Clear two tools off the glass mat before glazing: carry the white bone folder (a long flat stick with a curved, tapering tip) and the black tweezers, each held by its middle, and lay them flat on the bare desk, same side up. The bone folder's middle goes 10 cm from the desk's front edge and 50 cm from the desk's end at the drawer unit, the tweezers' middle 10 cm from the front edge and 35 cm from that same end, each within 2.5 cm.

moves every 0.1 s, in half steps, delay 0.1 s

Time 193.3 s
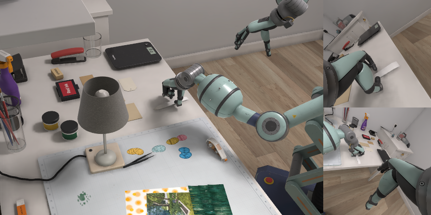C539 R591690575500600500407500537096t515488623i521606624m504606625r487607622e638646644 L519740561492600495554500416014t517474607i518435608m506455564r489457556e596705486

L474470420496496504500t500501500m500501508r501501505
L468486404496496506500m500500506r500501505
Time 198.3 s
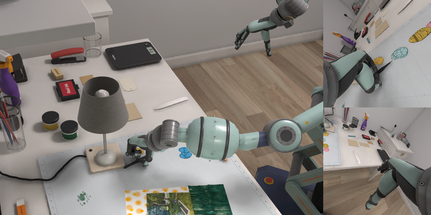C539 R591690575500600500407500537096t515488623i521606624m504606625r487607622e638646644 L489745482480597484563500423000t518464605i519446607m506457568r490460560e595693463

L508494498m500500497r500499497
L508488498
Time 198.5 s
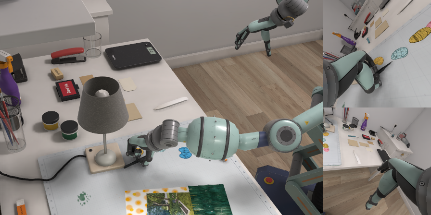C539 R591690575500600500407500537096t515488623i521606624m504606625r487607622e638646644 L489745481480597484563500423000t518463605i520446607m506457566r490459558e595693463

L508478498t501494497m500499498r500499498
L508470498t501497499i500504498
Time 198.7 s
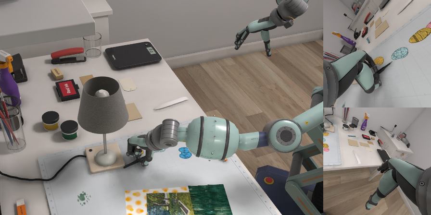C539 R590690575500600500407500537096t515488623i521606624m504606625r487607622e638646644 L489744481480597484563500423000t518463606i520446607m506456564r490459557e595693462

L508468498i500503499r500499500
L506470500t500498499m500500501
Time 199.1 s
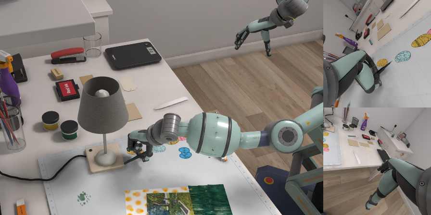C539 R591690575500600500407500537096t515488623i521606624m504606625r487607622e638646644 L489738481480597484563500423000t518464606i519446608m506456564r490457556e595692461

L506492500
hold
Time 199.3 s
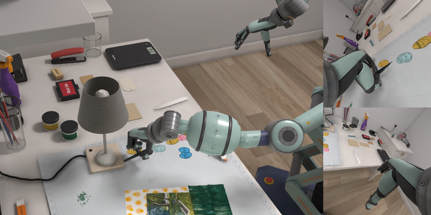C539 R591690575500600500407500537096t515488623i521606624m504606625r487607622e638646644 L490737481480597484563500423000t518464606i519446608m506456564r490458558e595691461

hold
R512498510 L508496518
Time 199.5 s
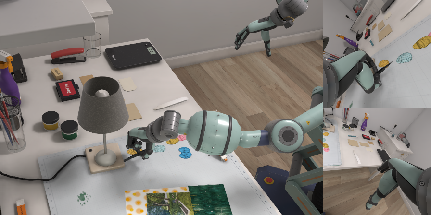C539 R591690575500600500407500537096t515488623i521606624m504606625r487607622e638646644 L489737481480597484563500423000t518464606i519446608m506456564r490458558e595691461

R522498524 L510494542502500502500
R532498540 L514490572504500504500
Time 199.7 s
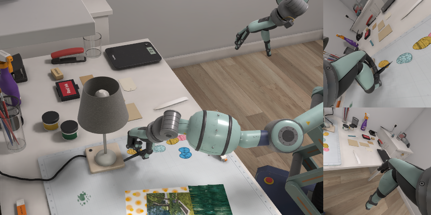C539 R592690576500600500407500537096t515488623i521606624m504606625r487607622e640646647 L490737484480597484563500423000t518464606i519446608m506456564r490458558e595692462

R538498548 L516488592504500504500e490508538
R536498542 L518488604504500504500
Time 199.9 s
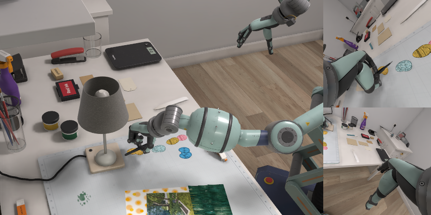C539 R595690581500600500407500537096t515488623i521606624m504606625r487607622e644646652 L491736493479597486563502423000t518464606i519446608m506456564r490458558e596694463

R526498530 L516488608504500504500
R514500514 L516494608506500504500
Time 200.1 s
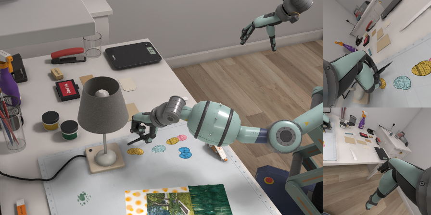C539 R598690585499600500407500537096t515488623i521606624m504606625r487607622e646646654 L492735501478596486563504423000t518464606i519446608m506456564r490458558e596695464

L516494606506500504500
L516496608506500502500
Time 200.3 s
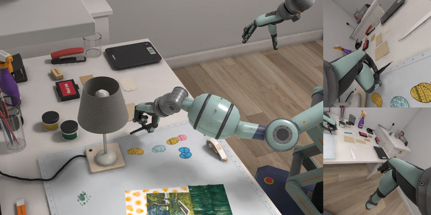C539 R599690587500600500407500537096t515488623i521606624m504606625r487607622e647646656 L493734516476596489563507423000t518464606i519446608m506456564r490458558e595698471

R504498498 L516496610506500504500
L518498608504500504500
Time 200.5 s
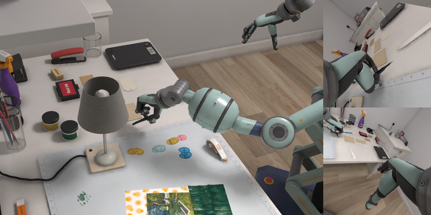C539 R599690587500600500407500537096t515488623i521606624m504606625r487607622e647646656 L494734528475596491563509423000t518464606i519446608m506456564r490458558e594699476

L518498610504500504500
L516500610504500504500
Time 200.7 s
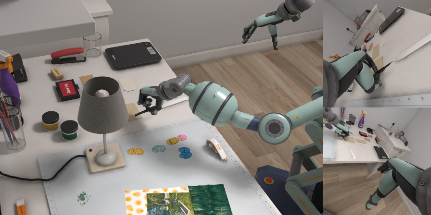C539 R600690587500600500407500537096t515488623i521606624m504606625r487607622e647646656 L496734540473596492563511423000t518464606i519446608m506456564r490458558e594700483

L516502608506500504500
L518502608506500504500
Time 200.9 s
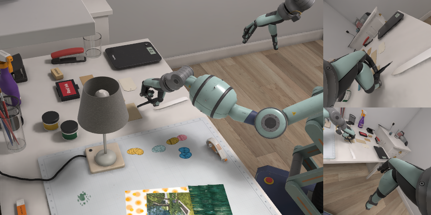C539 R600690587500600500407500537096t515488623i521606624m504606625r487607622e647646656 L497734553472596493562513423000t518464606i519446608m506456564r490458558e593701491

L518502608504500504500
L518502608504500504500
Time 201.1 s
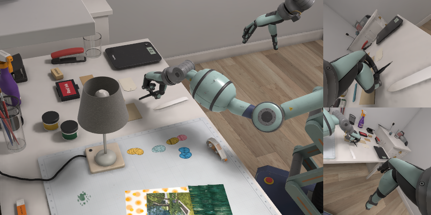C539 R600690587500600500407500537096t515488623i521606624m504606625r487607622e647646656 L499735565471595495562515423000t518464606i519446608m506456564r490458558e593701499

L518502606506500504500
L520514602
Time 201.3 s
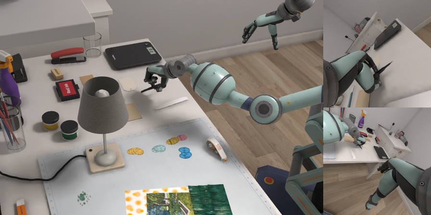C539 R600690587500600500407500537096t515488623i521606624m504606625r487607622e647646656 L500735577469595497562517423000t518464606i519446608m506456564r490458558e594699507

L520528594504502502500i500504498m500500501
L518542562504502502500
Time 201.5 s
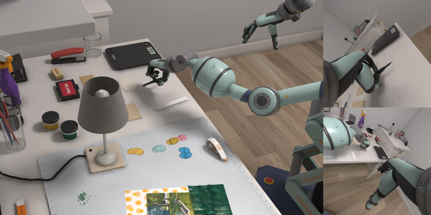C539 R600690587500600500407500537096t515488623i521606624m504606625r487607622e647646656 L501737588469595498562519423000t518464606i519446608m506456564r490458558e595697517

L514548524t501496498i501504497m500499500r500500499
L512540504t501497499i501504498m500499499
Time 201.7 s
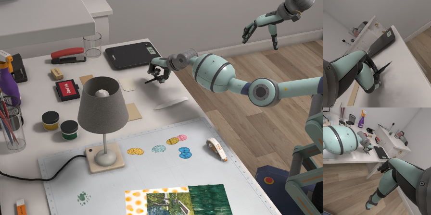C539 R600690587500600500407500537096t515488623i521606624m504606625r487607622e647646656 L502741593468595499561520423000t518464606i519446608m506456565r490458558e595697519

L510522496i501503498
L512514494
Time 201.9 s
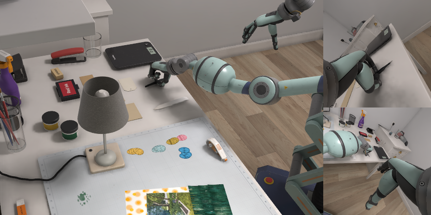C539 R600690587500600500407500537096t515488623i521606624m504606625r487607622e647646656 L502745595467595500561521423000t517464605i519446607m506455564r490458557e596696522

Lt501497500i500505498
Lt502496500i501506497
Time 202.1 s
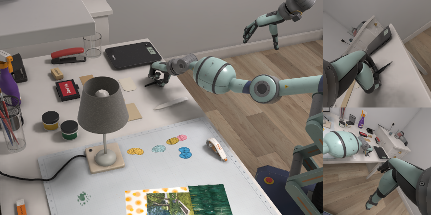C539 R600690587500600500407500537096t515488623i521606624m504606625r487607622e647646656 L502745595467594500561521423000t517463605i519446607m506455564r490458557e596696523

Li501506496m500500499r500499499
Lt502496500i501505497
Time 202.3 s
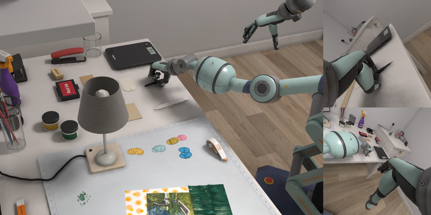C539 R600690587500600500407500537096t515488623i521606624m504606625r487607622e647646656 L502745595467595500561521423000t517464605i519446608m506455564r490458557e596696523

L510510492t500499500i500502499r500501500
L510506492t500501500i500499500m500500501r500501501
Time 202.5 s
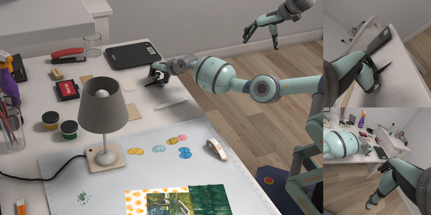C539 R600690587500600500407500537096t515488623i521606624m504606625r487607622e647646656 L502746595467595500561521423000t517464605i519446607m506455563r490457556e596696523

L510504492m500500501
L510500492t500502500i500499500
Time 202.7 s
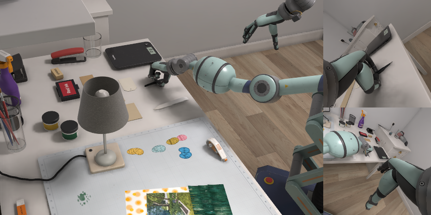C539 R600690587500600500407500537096t515488623i521606624m504606625r487607622e647646656 L502746595468595500561521423000t516464604i519445608m506455564r490458557e596696523

L510496490i500499500
L510494490t500504501i499497500
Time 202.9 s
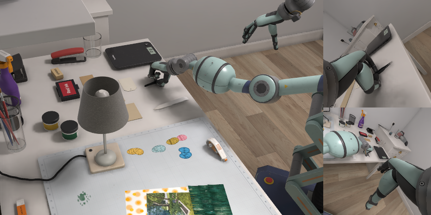C539 R600690587500600500407500537096t515488623i521606624m504606625r487607622e647646656 L502746595468595500561520423000t516464604i519444608m506455564r490458557e596696523

L510486490t501508502i499491499m500501503r500501502
L510474492t500513502i498486499m500501505r500501505
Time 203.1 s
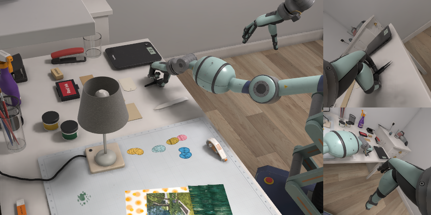C539 R600690587500600500407500537096t515488623i521606624m504606625r487607622e647646656 L502745595468595499561520423003t516467605i518442608m506455564r490458557e596696522

L510456494t500514501i498486499m500500506r500501505
L514442492t499510501i498489500m500500506r500501506
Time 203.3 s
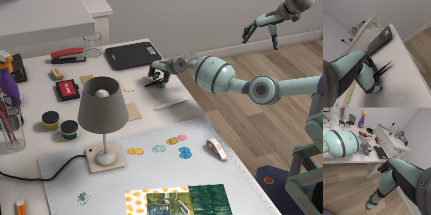C539 R600690587500600500407500537096t515488623i521606624m504606625r487607622e647646656 L502743594468595500561520423016t517475606i517432607m506456568r490459560e596697520

L526430486t499509503i499491500m500501505
L538424478500500502500t499510509i499491506r500500503e492504468
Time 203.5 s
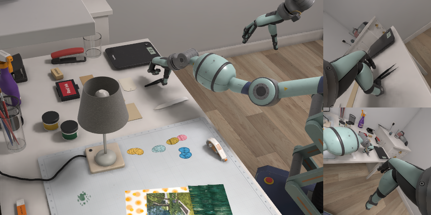C539 R600690587500600500407500537096t515488623i521606624m504606625r487607622e647646656 L503736594468595500561521423026t516482607i516426607m506456572r490460564e595698517

L548428472t499511513i499490511e492508460
L554434468t499510514i499490515m500500501r500500501
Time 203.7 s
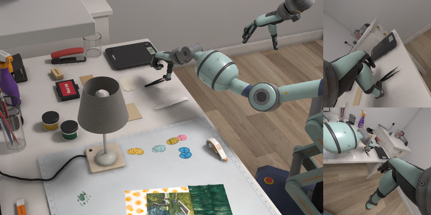C539 R600690587500600500407500537096t515488623i521606624m504606625r487607622e647646656 L507728591467594500561521424035t515488613i516419611m506457574r490460565e595700510

L548450474t502510509i500494512
L534464482t501510504i500491506
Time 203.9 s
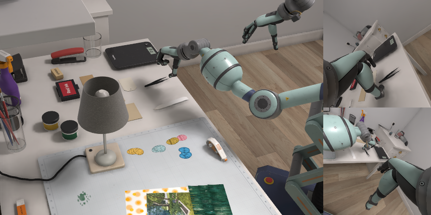C539 R600690587500600500407500537096t515488623i521606624m504606625r487607622e647646656 L513722588467594500561522424046t515495622i515412621m506457574r490460566e595702505

L518482490t501510501i500493503
Lt499510500i500491501
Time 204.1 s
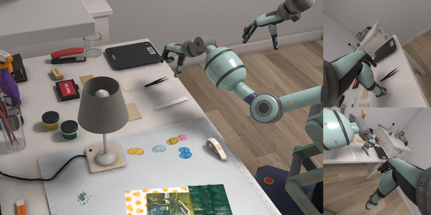C539 R600690587500600500407500537096t515488623i521606624m504606625r487607622e647646656 L516719587467594500561521424055t516502624i515407625m506457574r490460566e595703504

Lt500509499i500489499
Lt499506499
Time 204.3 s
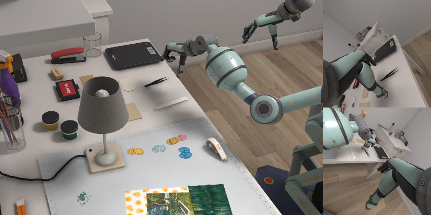C539 R600690587500600500407500537096t515488623i521606624m504606625r487607622e647646656 L516719587467594500561521424062t516507624i515402626m506457574r490460566e595703504

hold
hold
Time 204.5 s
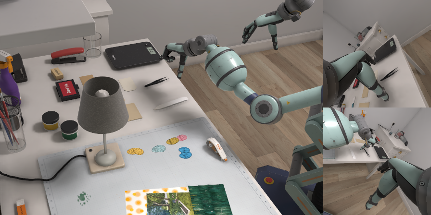C539 R600690587500600500407500537096t515488623i521606624m504606625r487607622e647646656 L516719587467594500561521424071t515512623i515396624m506457574r490460566e595703504

hold
hold
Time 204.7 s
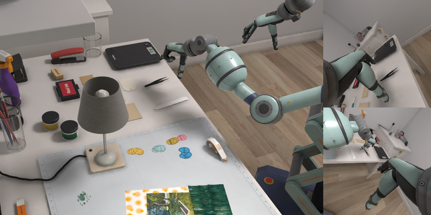C539 R600690587500600500407500537096t515488623i521606624m504606625r487607622e647646656 L516719587467594500561521424071t515512623i515396624m506457574r490460566e595703504

hold
hold
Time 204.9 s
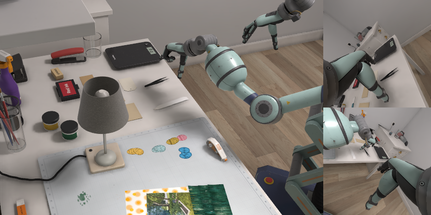C539 R600690587500600500407500537096t515488623i521606624m504606625r487607622e647646656 L516719587467594500561521424071t515513623i515396624m506457574r490460566e595703504

hold
hold
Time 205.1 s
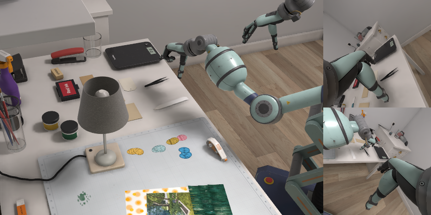C539 R600690587500600500407500537096t515488623i521606624m504606625r487607622e647646656 L516719587467594500561521424071t515513623i515396624m506457574r490460566e595703504

L504498498
done
